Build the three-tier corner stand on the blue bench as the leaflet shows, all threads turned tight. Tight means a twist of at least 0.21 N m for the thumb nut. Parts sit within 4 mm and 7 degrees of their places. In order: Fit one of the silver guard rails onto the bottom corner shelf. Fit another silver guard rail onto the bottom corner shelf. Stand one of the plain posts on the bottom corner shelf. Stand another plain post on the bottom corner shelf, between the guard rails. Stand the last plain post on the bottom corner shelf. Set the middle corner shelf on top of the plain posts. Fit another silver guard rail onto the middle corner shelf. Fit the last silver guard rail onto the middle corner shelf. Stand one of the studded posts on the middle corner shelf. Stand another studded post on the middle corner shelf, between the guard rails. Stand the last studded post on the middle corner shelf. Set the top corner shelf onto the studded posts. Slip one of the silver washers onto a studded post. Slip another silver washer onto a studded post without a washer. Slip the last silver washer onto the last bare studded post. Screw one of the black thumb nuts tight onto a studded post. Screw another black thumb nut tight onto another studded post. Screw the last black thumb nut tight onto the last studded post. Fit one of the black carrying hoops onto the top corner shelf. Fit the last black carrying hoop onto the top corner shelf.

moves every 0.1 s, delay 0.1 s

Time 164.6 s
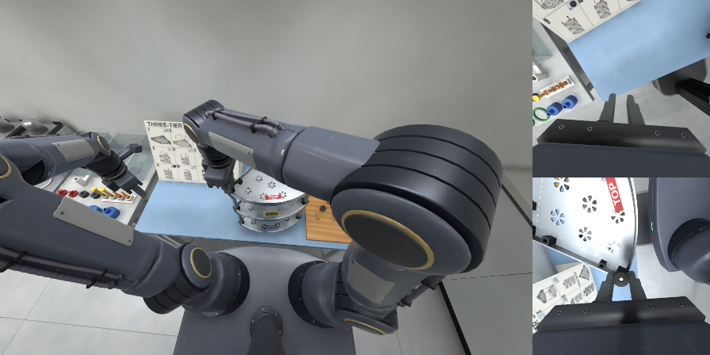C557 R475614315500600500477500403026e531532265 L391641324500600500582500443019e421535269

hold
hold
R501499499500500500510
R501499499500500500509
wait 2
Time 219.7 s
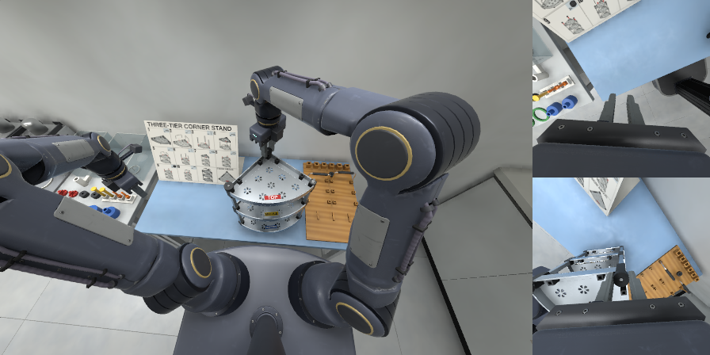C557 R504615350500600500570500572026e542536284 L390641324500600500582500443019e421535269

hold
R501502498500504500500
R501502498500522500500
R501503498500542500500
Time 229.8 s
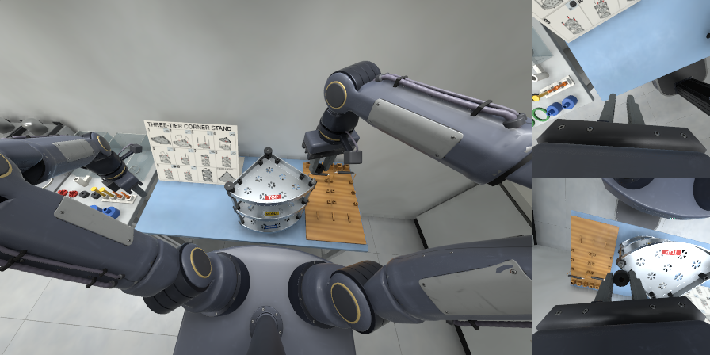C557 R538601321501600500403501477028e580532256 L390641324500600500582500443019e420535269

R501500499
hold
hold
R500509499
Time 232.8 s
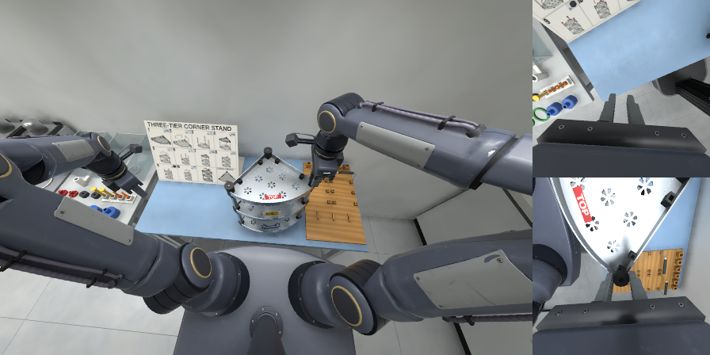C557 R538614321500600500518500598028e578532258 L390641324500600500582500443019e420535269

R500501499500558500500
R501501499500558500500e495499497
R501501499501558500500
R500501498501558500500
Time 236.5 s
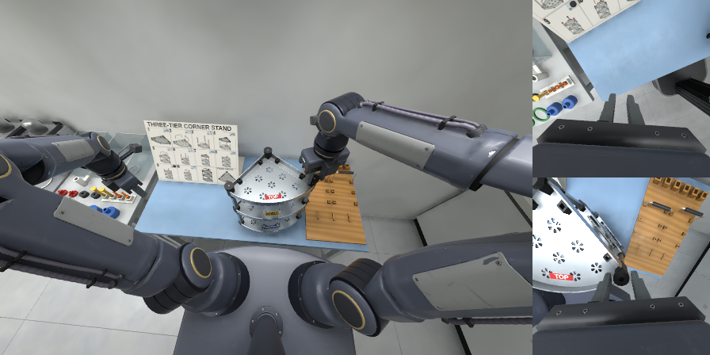C557 R538613321500600500592500540035e577531257 L390641324500600500582500443019e421535269

R500499499500438500500
R501499499500440500500
R501499499500439500500
R501500499500438500500
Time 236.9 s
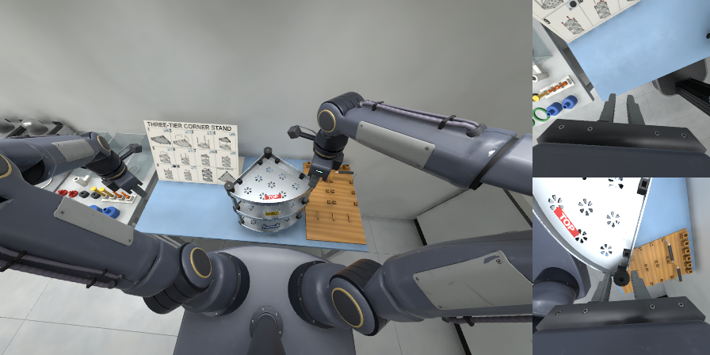C557 R538613321500600500526500597035e578531257 L390641324500600500582500443019e421535269

R500500499500440500500
R500500498500440500500
R501499498501439500500
R501499499501438500500
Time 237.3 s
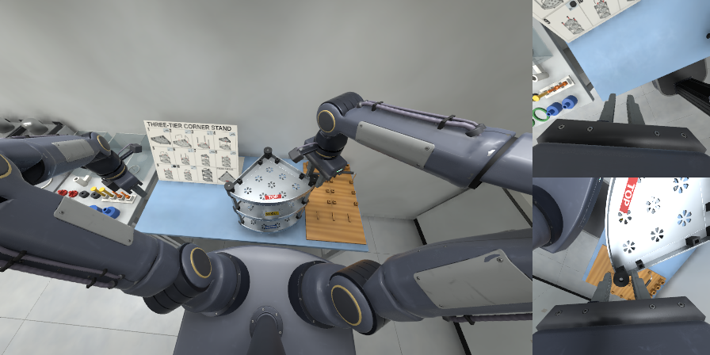C557 R538613320500600499441501581035e579532258 L390641324500600500582500443019e421535269

R501499499500440500500
R500500499500440500500
R500500499500442500500
R501500498500460500500
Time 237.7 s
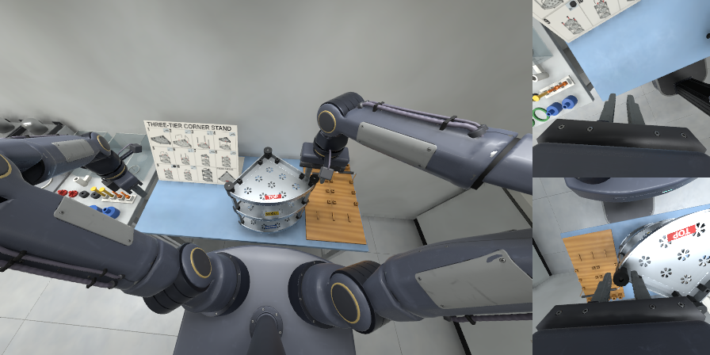C557 R538613321500600500400500506035e580532258 L390641324500600500582500443019e421535269

R501499499500480500500
R501499499500490500500
R500499499500493500500
R500500498500493500500
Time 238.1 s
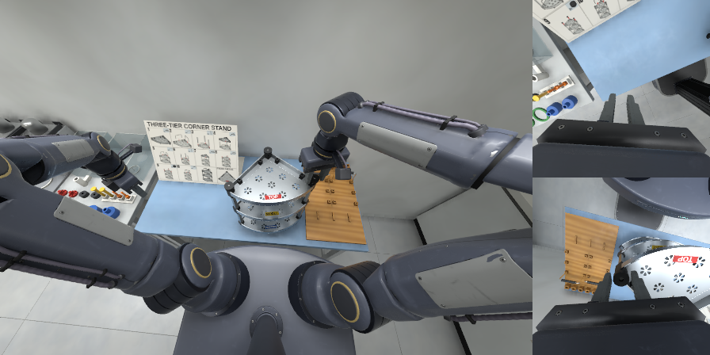C557 R538613321500600500403500476035e580532258 L390641324500600500582500443019e421535269

R500500498500492500500
R501500499500492500500
R501499499500492500500
R501499499500493500500
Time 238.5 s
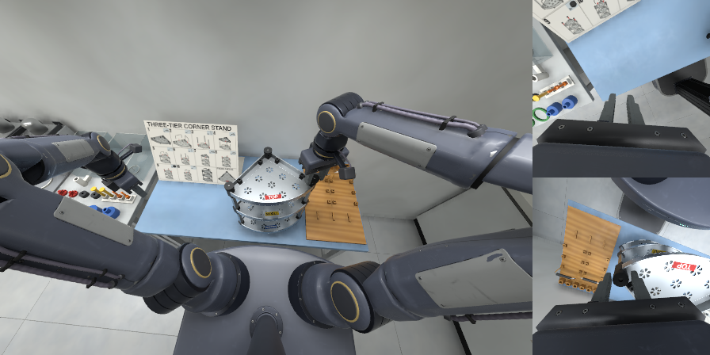C557 R538613321500600500407500464035e580532258 L390641324500600500582500443019e421535269

R501499499500493500500
R501500499500492500500e504501502
R500501499500492500500e510504507
R501500499500492500500e517507510
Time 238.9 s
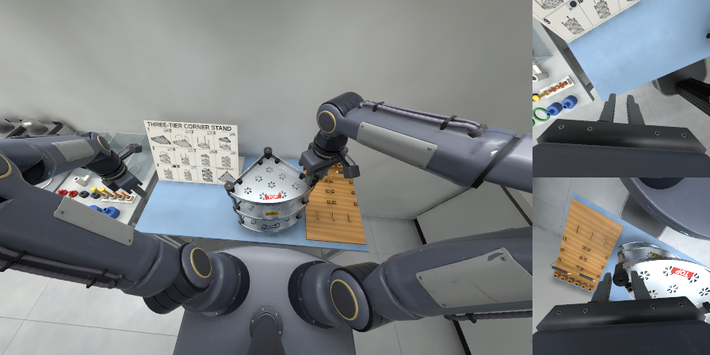C557 R538614321501600500411500454035e581532259 L390641324500600500582500443019e421535269

R501500499500492500500e519509511
R500499499500493501500e519510511
R500499498500491500500e520512513
R500499498500488500500e525516518
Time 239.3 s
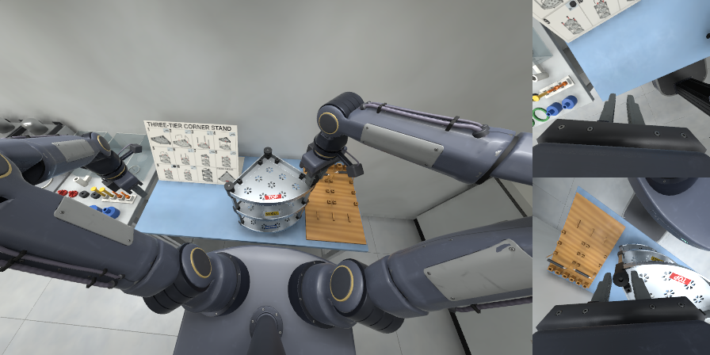C557 R538614321500600500417500444035e588536263 L390641324500600500582500443019e420535269

R501499499500489500465e522516517
hold
hold
hold
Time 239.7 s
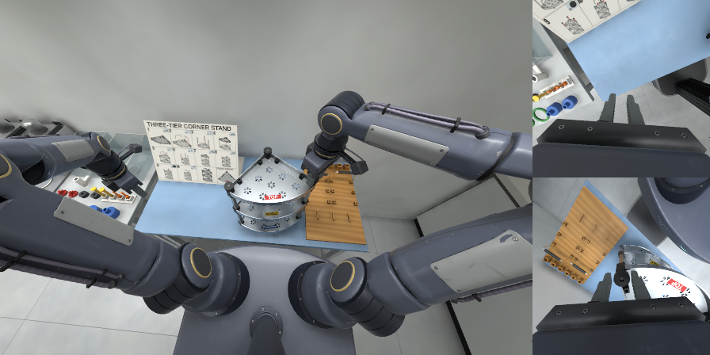C557 R538613321500600500424500435035e595541269 L390641324500600500582500443019e420535269

hold
R500500499
R500500499500513500500
R500500498500535500500
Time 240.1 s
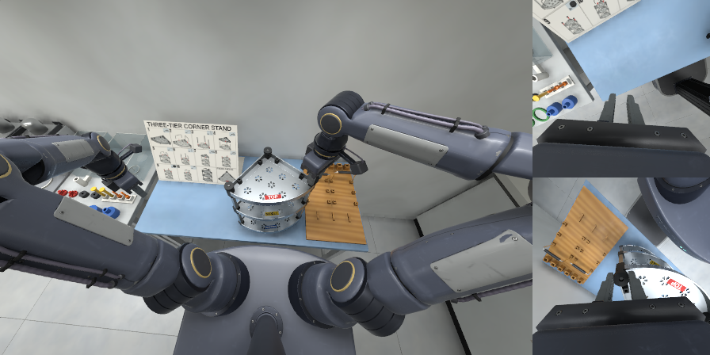C557 R538613321500600500423500436026e595541269 L390641324500600500582500443019e420535269

R500500498501552500500
R500500499501557500500
R501500499500558500500
R501500499500557500500
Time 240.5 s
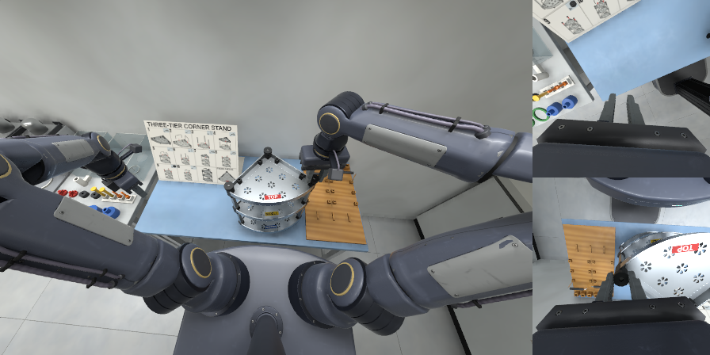C557 R538613321500600500400500505026e591538266 L390641324500600500582500443019e421535269

R501500499500557500500
R500500499500558500500
R500500499500558500500
R501500499501558500500
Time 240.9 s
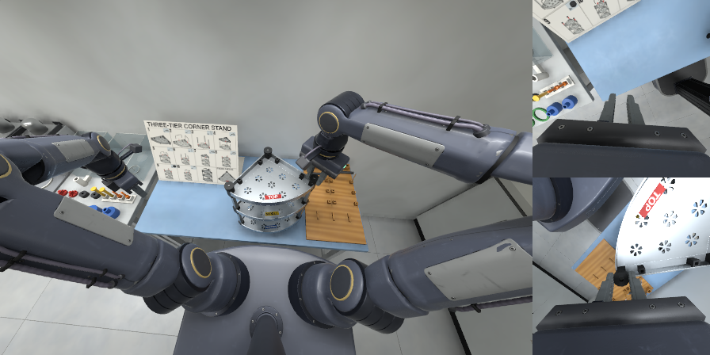C557 R538613321500600500436500577026e588536263 L390641324500600500582500443019e420535269

R501500499501558500500
R501500498500558500500
R500500498500558500500
R500500499500558500500
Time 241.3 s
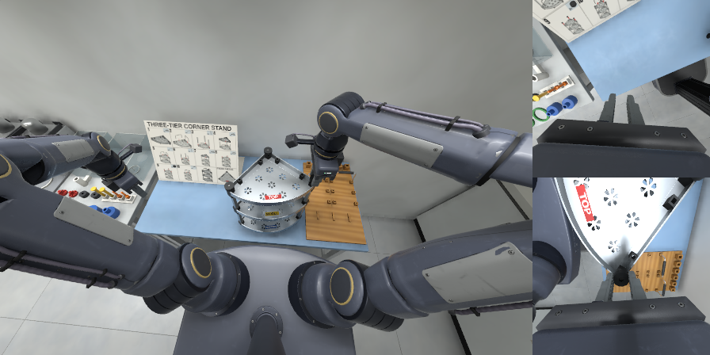C557 R538613321500600500514500599026e586535262 L390641324500600500582500443019e421535269

R501500499500558500500
R501500499500558500500
R501500498500559500500e500500500
R500500499500558500500
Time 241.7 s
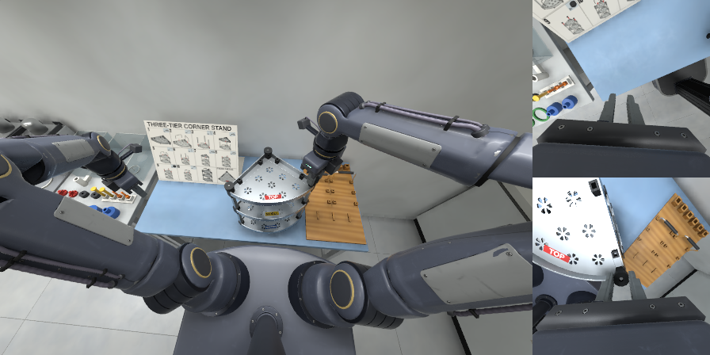C557 R538613321500600500583500555026e584534261 L390641324500600500582500443019e421535269

R501500499500558500500
R500500499500557500500
R500500498500558500500
R500500499500558500500
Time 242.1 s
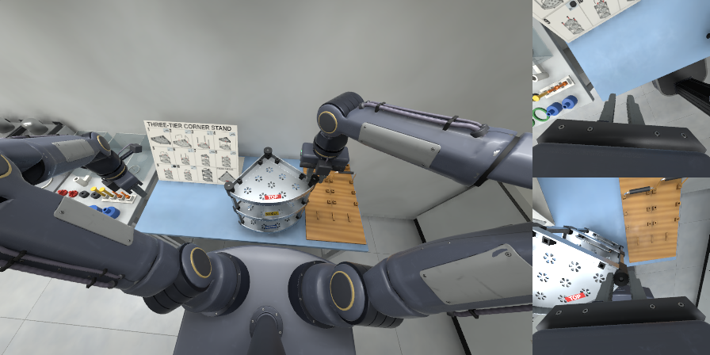C557 R538614321500600500597500475026e584534261 L390641324500600500582500443019e420535269

R501500499500558500500
R501500499501557500500
R501500498501558500500
R500500498500557501500
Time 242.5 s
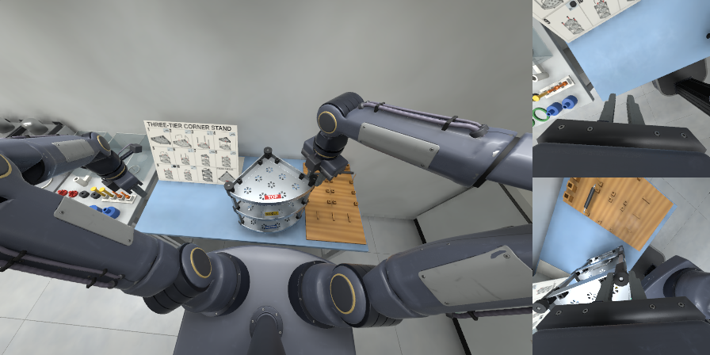C557 R538614321500600500545500411026e583533260 L390641324500600500582500443019e420535269

R500500499500557500500
R500500499500557500500
R501500499501546500500
R501500499501523500500
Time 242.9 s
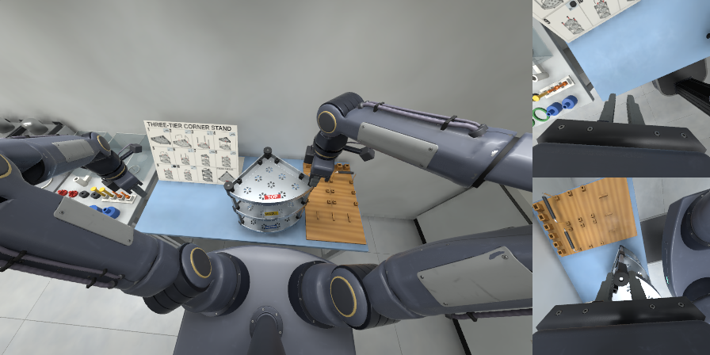C557 R538614321500600500465500406026e582533259 L390641324500600500582500443019e421535269

R501500499500506500500
hold
hold
R500500499500500500510
R500500499500500500509
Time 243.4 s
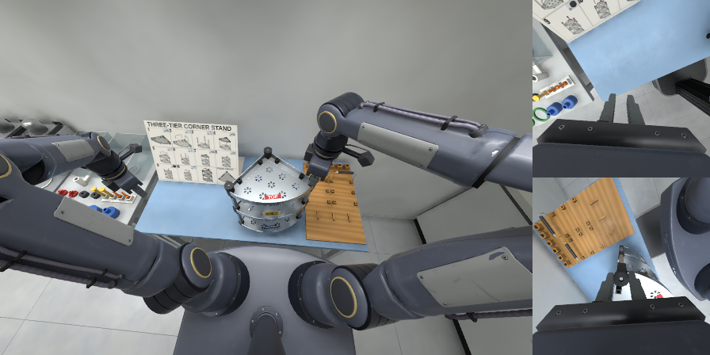C557 R538614321500600500455500411026e581533259 L390641324500600500582500443019e421535269

hold
hold
R501500498500488500500
R501499498500466500500
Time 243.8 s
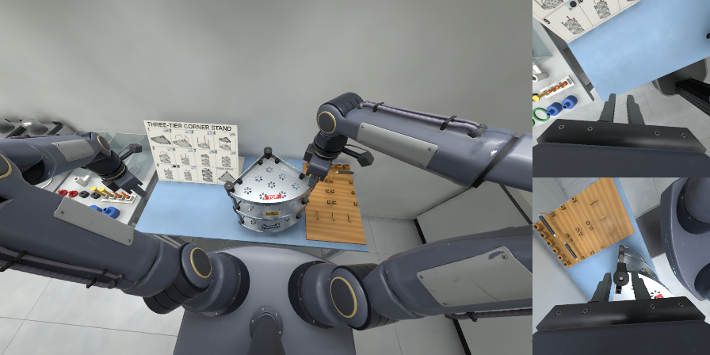C557 R538614321500600500455500411035e581533259 L390641324500600500582500443019e421535269

R501499499500449500500
R500499499500444500500
R500500499500443500500
R501500499500443500500
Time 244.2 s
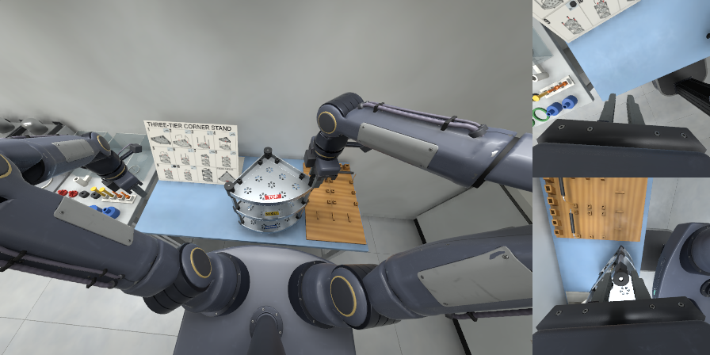C557 R538614321500600500516500401035e582533259 L390641324500600500582500443019e420535269

R501500499500444500500e505502503
R501499499500442500500
R501499499500444500500
R500500498500443500500
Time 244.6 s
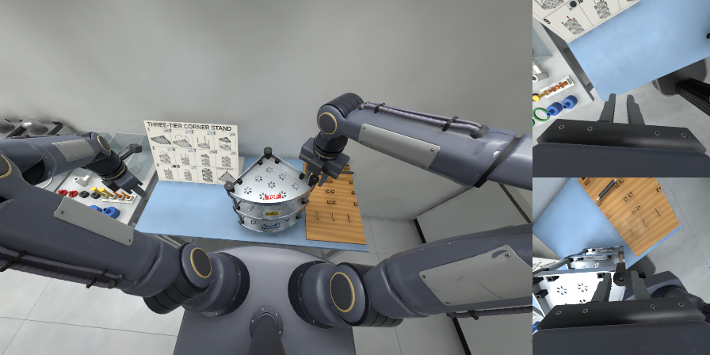C557 R538614321500600500584500445035e583534260 L390641324500600500582500443019e420535269

R500500498500442500500
R500500499500443500500
R500499499500444500500
R501499499500444500500
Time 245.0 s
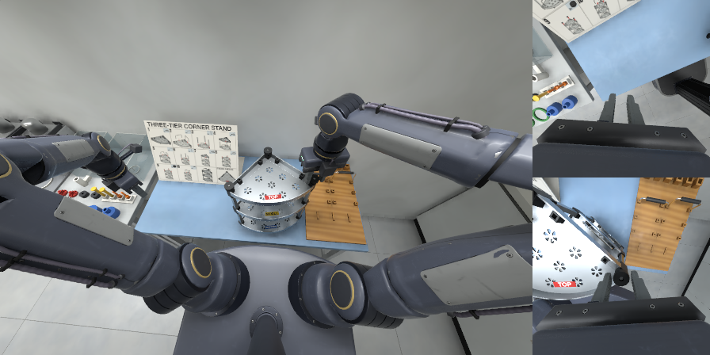C557 R538614321500600500597500525035e584534261 L390641324500600500582500443019e420535269

R501499499500443500500
R501500499500443500500
R501500499500443499500e506503505
R501499499500442499500
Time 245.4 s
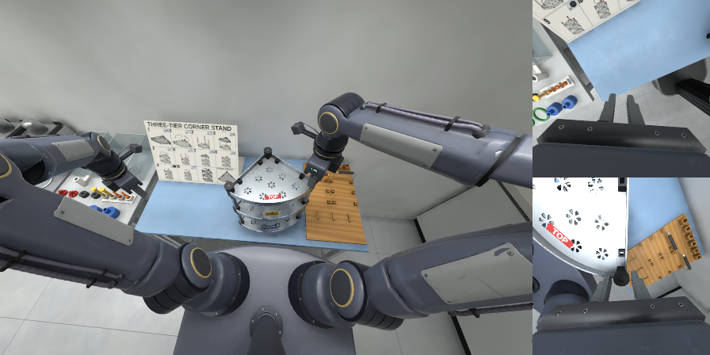C557 R538614321500600500548500588035e585535261 L390641324500600500582500443019e420535269

R500499499500443500500
R500500498500443500500
R501500498500444500500
R501499499500443500500
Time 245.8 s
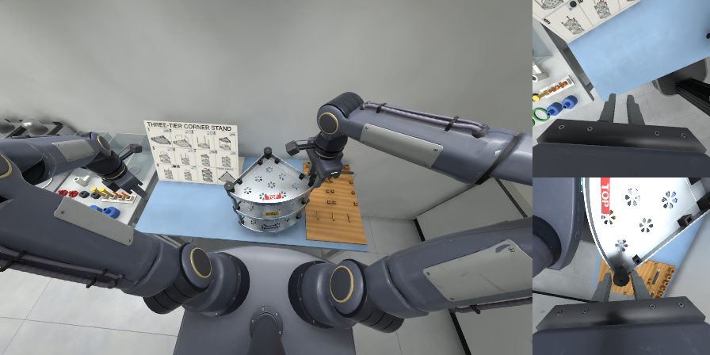C557 R538614321500600500467500594035e587536263 L390641324500600500582500443019e420535269

R500499499500443500500
R500500499500443500500
R500500498500443500500e509506505
R501500499500444500500
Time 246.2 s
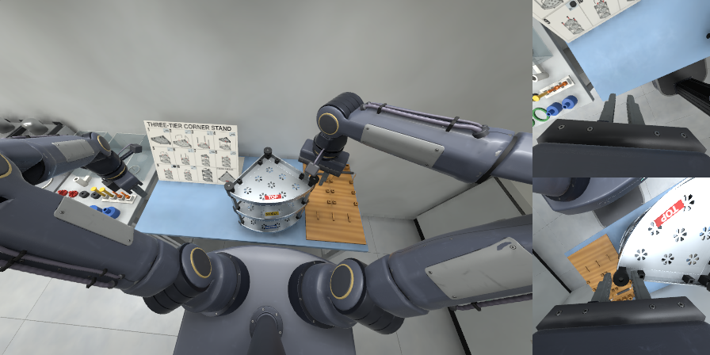C557 R538614321500600500408500538035e589537265 L390641324500600500582500443019e420535269

R501499499500452500500
R500499499500468500500
R500499498500484500465
hold
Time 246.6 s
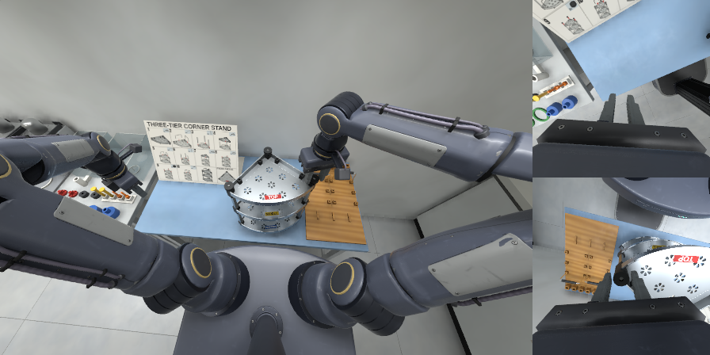C557 R538614321500600500403500474035e592539267 L390641324500600500582500443019e420535269

R501500499
hold
hold
hold
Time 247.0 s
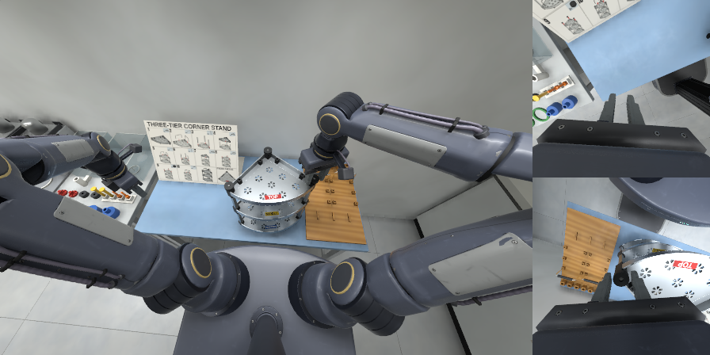C557 R538614321501600500405500469035e593539267 L390641324500600500582500443019e421535269

hold
hold
hold
hold
R500499499500513501500
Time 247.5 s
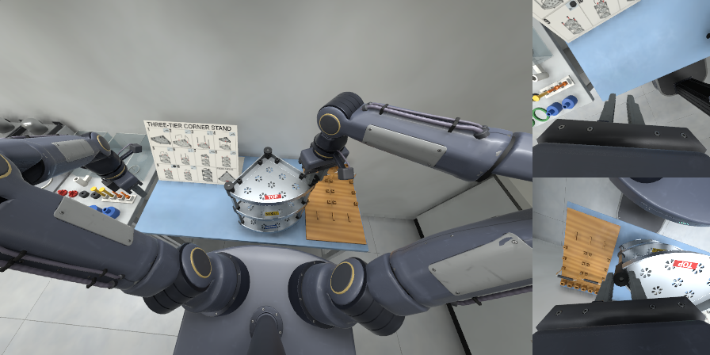C557 R538614321500600500405500469026e593539267 L390641324500600500582500443019e421535269

R500499499500535501500
R500499498500551500500
R500499498501556500500
R501499499501558500500
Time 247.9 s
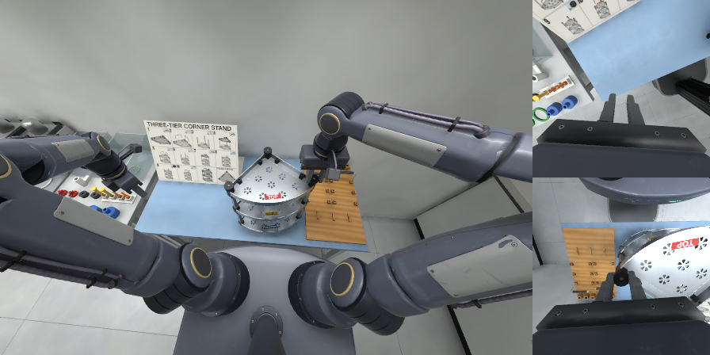C557 R538614321500600500401500511026e591538265 L390641324500600500582500443019e420535269

R501499499500558500500
R500499500500559500500
R500499499500559500500
R501500499500558500500
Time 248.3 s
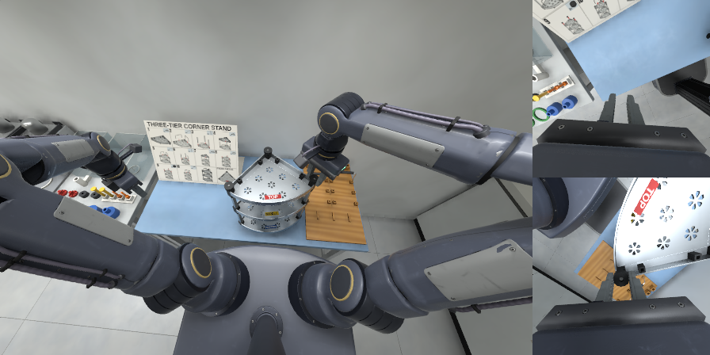C557 R538614321500600500443500582026e588536263 L390641324500600500582500443019e421535269

R501500498500557500500
R500499498500558500500
R500499499500558500500
R501500499500558500500
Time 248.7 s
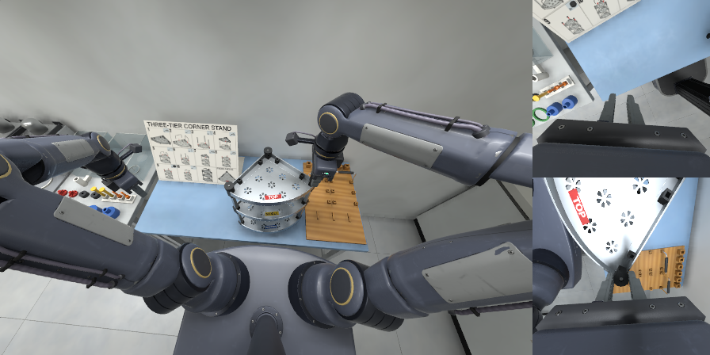C557 R538614321500600500523500597026e586535262 L390641324500600500582500443019e420535269

R501500499500558500500
R500500498500558500500
R500500499500559500500
R501500499500558500500
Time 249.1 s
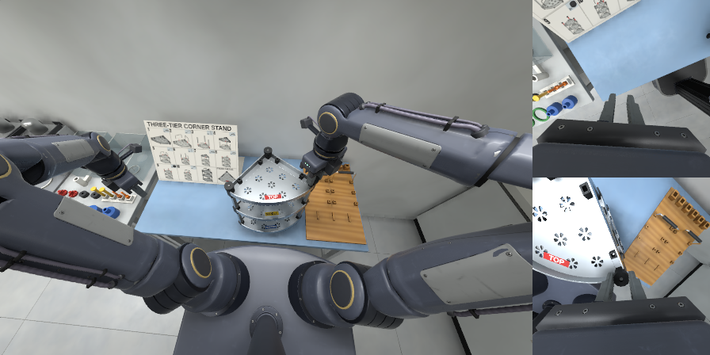C557 R538614321500600500588500547026e584534261 L390641324500600500582500443019e421535269

R501500499500557500500
R500500498500558500500
R500500499500559500500
R501500499500559500500
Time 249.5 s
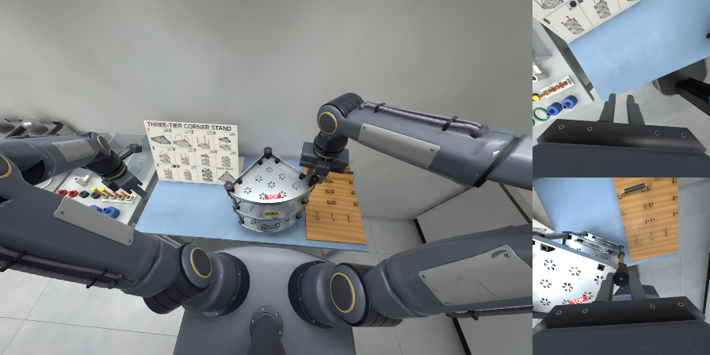C557 R538614321500600500594500466026e583533260 L390641324500600500582500443019e421535269

R501500499500559500500
R500500498500558500500e501500500
R500500498500559500500
R501500499500559500500
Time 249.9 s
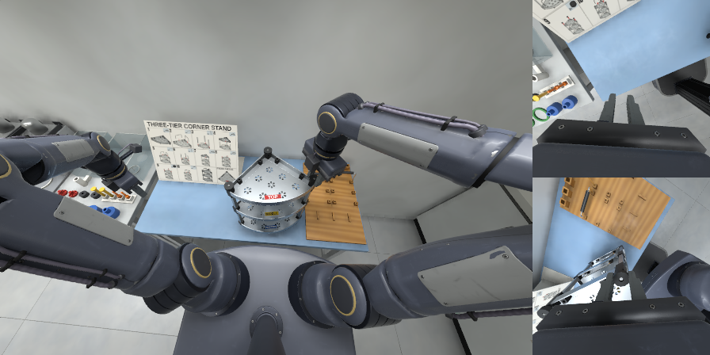C557 R538614321500600500537500407026e582533260 L390641324500600500582500443019e421535269

R501500499500559500500
R500499499500545500500
R500499499500522500500
hold
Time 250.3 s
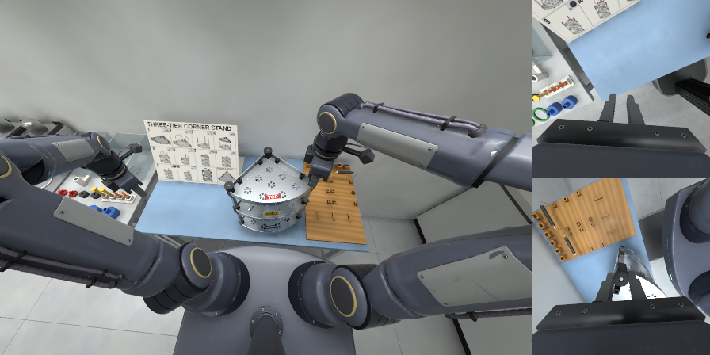C557 R538614321500600500460500408026e582533260 L390641324500600500582500443019e421535269

R501499498500501500500
hold
hold
hold
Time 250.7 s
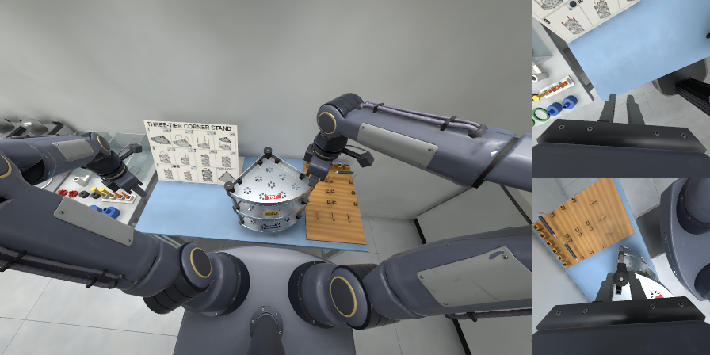C557 R538614320500600500455500411026e582533259 L390641324500600500582500443019e421535269

R500499499500500500510
R500499499500500500509
hold
hold
R501500499500487500500
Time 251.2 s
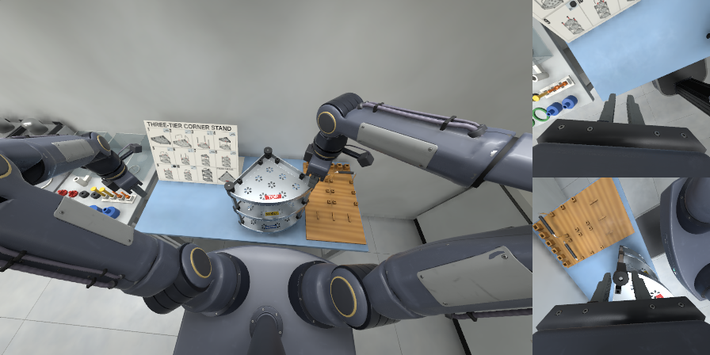C557 R538614321500600500455500411036e582533259 L390641324500600500582500443019e421535269

R501500499500465500500
R501500499500449500500
R501500498500444500500
R501500498500444500500
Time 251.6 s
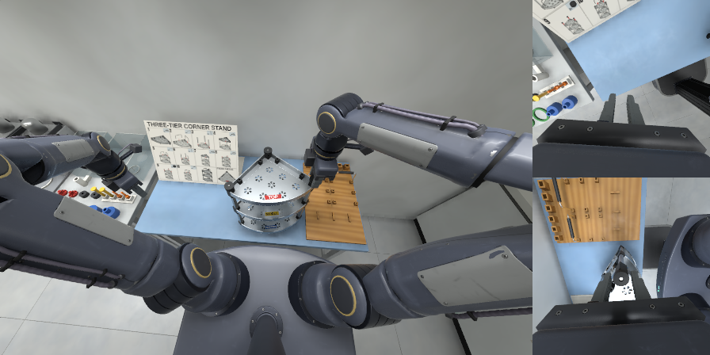C557 R538614321500600500506500400035e582533260 L390641324500600500582500443019e421535269

R500499499500443501500
R500499499500443500500
R500499499500442500500
R501500499500442500500
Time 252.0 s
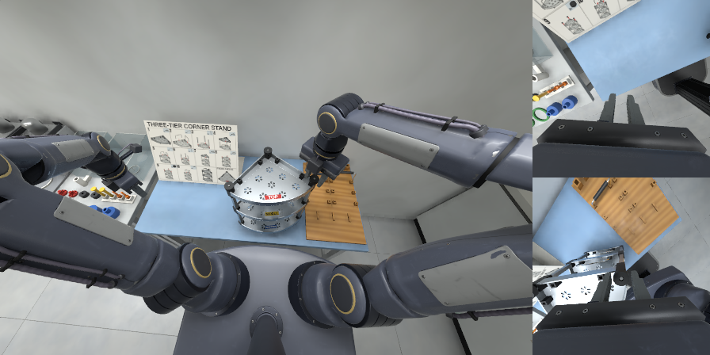C557 R538614321500600500578500437035e583533260 L390641324500600500582500443019e421535269

R501500499500443500500
R501500499500444500500e505502503
R501499499500443500500
R501499499500442500500
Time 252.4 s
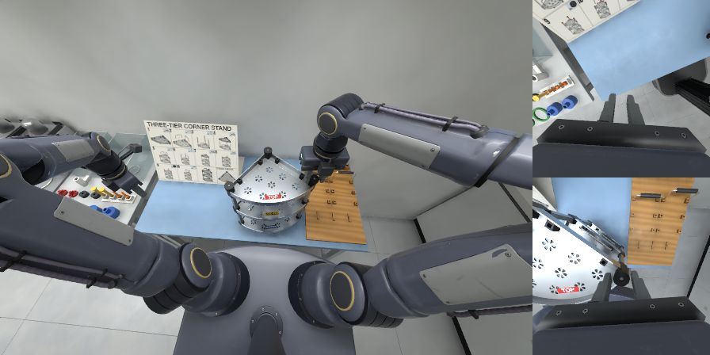C557 R538614321500600500599500515035e584534261 L390641324500600500582500443019e421535269

R500499498500443500500
R500500498500443500500
R500500499500443500500
R501500499500443500500
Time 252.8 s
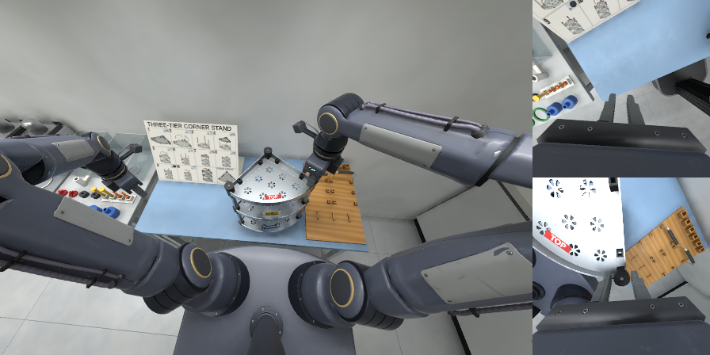C557 R538614320500600500555500584035e585534261 L390641324500600500582500443019e421535269

R501499499500444500500
R501499499500444500500e506503504
R500499499501444500500
R501500499500443500500
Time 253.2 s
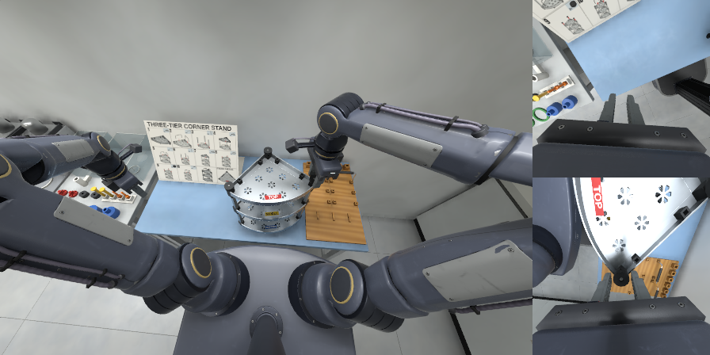C557 R538614321500600499477501597035e587535263 L390641324500600500582500443019e421535269

R500500498500442500500
R500499499500443500500
R500499499500443500500
R501500499500442500500e509505505
